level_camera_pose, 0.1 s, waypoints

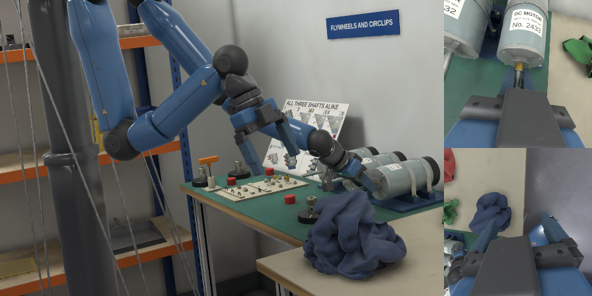R 83 267 1253, 32 94 -13, -78 19 -59, 94. L 379 484 1750, 64 71 30, 43 0 -90, 20. Camera 562, -2 18 98, 99 11 0
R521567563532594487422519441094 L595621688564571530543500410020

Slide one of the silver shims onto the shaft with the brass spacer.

R521567563531594487422518441094 L595621688564571530543500410034
